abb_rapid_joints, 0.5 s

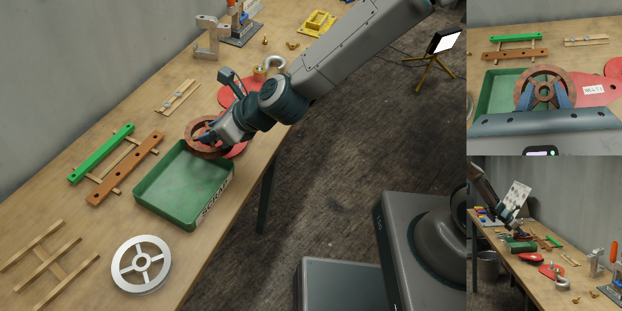R joints 60 26 50 127 60 -23 114, 570 -174 120, 65 -26 -71, -37 -93 0, 36. Torso joints 465. Camera 465 313 639, 7 -63 -77, -99 -12 1
MoveAbsJ [60.4,25.5,50.2,127.5,60.4,-22.9,113.6], vmax, fine, tool0;
g_MoveTo 35.8;
Set_torso [464.6];

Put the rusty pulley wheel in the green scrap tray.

MoveAbsJ [51.0,26.6,54.1,128.7,65.6,-31.3,115.4], vmax, fine, tool0;
g_MoveTo 0.2;
